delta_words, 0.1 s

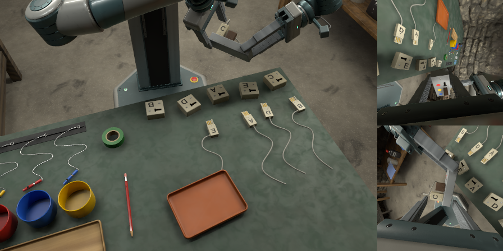R 75 584 775, 27 86 42, -47 50 -72, 80. L 165 608 712, -83 43 -35, -28 -87 -41, 54. Camera 770, 0 81 59, 100 1 0

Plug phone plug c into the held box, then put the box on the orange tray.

R left 8 up 31 near 12 tipaway 0 open 1 L right 0 tipaway 0 close 10
